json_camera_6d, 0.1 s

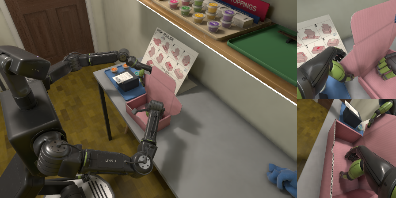R 6 109 1286, 3 71 70, -19 -69 70, 52, tips 15 13 125, 21 80 125, 4 80 125, -12 81 121, -27 82 109. L 9 -98 1348, 25 92 31, -94 31 -14, 62, tips 16 -8 124, 21 -85 125, 4 -85 125, -13 -85 121, -28 -88 110. Base. Camera 1775, 0 -73 -68
{"right": {"position": [0.006, 0.109, 1.286], "rotation": [-0.982, 0.151, -0.111, -0.185, -0.688, 0.702], "gripper": 0.052, "thumb": [0.015, 0.013, 0.125], "index": [0.021, 0.080, 0.125], "middle": [0.004, 0.080, 0.125], "ring": [-0.012, 0.081, 0.121], "little": [-0.027, 0.082, 0.109]}, "left": {"position": [0.009, -0.098, 1.348], "rotation": [0.222, 0.261, -0.939, -0.942, 0.305, -0.138], "gripper": 0.062, "thumb": [0.016, -0.008, 0.124], "index": [0.021, -0.085, 0.125], "middle": [0.004, -0.085, 0.125], "ring": [-0.013, -0.085, 0.121], "little": [-0.028, -0.088, 0.110]}, "base": [0.000, 0.000, 0.000]}

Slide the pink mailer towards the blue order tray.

{"right": {"position": [0.002, 0.103, 1.290], "rotation": [-0.977, 0.166, -0.133, -0.211, -0.671, 0.710], "gripper": 0.054, "thumb": [0.017, 0.011, 0.125], "index": [0.021, 0.079, 0.125], "middle": [0.004, 0.081, 0.125], "ring": [-0.012, 0.081, 0.122], "little": [-0.028, 0.082, 0.109]}, "left": {"position": [-0.013, -0.095, 1.350], "rotation": [0.245, 0.256, -0.935, -0.934, 0.321, -0.157], "gripper": 0.060, "thumb": [0.015, -0.010, 0.124], "index": [0.021, -0.085, 0.125], "middle": [0.003, -0.085, 0.125], "ring": [-0.013, -0.085, 0.121], "little": [-0.028, -0.087, 0.110]}, "base": [0.000, 0.000, 0.000]}
